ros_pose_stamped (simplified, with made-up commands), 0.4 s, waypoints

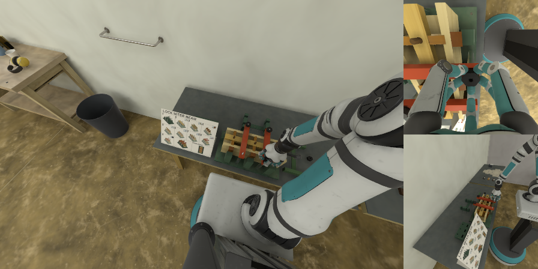R 370 -74 210, 0 0 -100, -55 83 -1, 29, tips 0 -23 145, 21 -7 146, 14 18 146, -13 19 146, -21 -6 146. Base. Camera 6 205 950, 48 14 -86, 29 -96 0
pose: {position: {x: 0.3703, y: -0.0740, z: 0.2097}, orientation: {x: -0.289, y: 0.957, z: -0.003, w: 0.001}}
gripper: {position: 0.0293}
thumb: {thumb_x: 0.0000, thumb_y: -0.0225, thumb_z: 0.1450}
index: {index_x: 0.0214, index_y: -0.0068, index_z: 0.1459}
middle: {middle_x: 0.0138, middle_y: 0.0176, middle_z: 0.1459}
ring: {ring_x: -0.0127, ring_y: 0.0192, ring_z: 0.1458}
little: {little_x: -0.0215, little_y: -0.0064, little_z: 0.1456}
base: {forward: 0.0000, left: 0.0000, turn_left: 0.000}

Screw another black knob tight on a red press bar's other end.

pose: {position: {x: 0.3710, y: -0.0742, z: 0.2100}, orientation: {x: 0.133, y: 0.991, z: -0.002, w: 0.002}}
gripper: {position: 0.0143}
thumb: {thumb_x: 0.0000, thumb_y: 0.0046, thumb_z: 0.1263}
index: {index_x: -0.0175, index_y: 0.0032, index_z: 0.1158}
middle: {middle_x: -0.0112, middle_y: -0.0143, middle_z: 0.1149}
ring: {ring_x: 0.0084, ring_y: -0.0147, ring_z: 0.1158}
little: {little_x: 0.0146, little_y: 0.0087, little_z: 0.1156}
base: {forward: -0.0004, left: -0.0003, turn_left: 0.000}
